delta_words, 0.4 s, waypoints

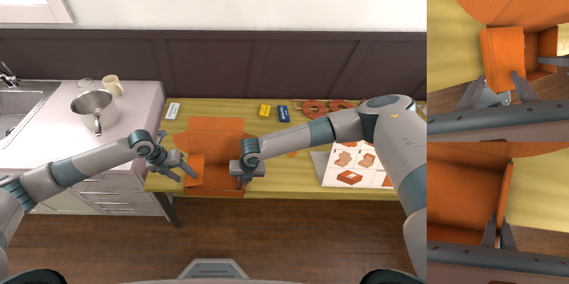R 125 760 356, -1 100 0, 100 1 -2, 9. L -112 697 361, 43 90 2, 90 -43 -1, 68. Base. Head 0 52. Camera 1586, 0 79 61, 100 0 0

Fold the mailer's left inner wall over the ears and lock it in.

R down 6 near 2 ccw 1 close 3 L right 20 down 40 away 5 tipnear 2 tipleft 13 close 6 B500500500 E502500
